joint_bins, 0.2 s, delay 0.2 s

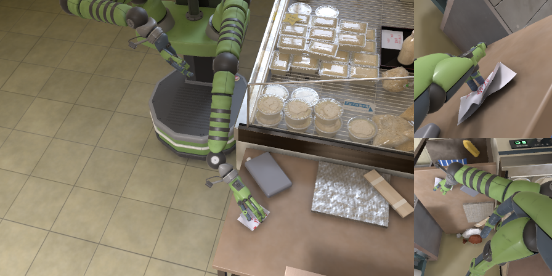R joints 16 59 80 94 112 -42 27, 664 175 1137, 57 82 2, -27 21 -94, 38, tips 16 3 146, 16 79 144, 7 33 81. L joints 4 87 -19 42 -91 46 112, 883 448 614, 17 42 -89, -58 -69 -44, 0, tips 63 -122 85, 23 -110 143, 6 -104 143. Torso joints 371. Camera 1735 566 2183, -59 -19 -79, -23 97 -6

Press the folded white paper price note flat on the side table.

128 128 128 128 128 128 128 84 128 128 128 128 128 128 128 128 128 121 116 126 146 127 129 134 0 128 128 128 128 128 128 128 126 127 128
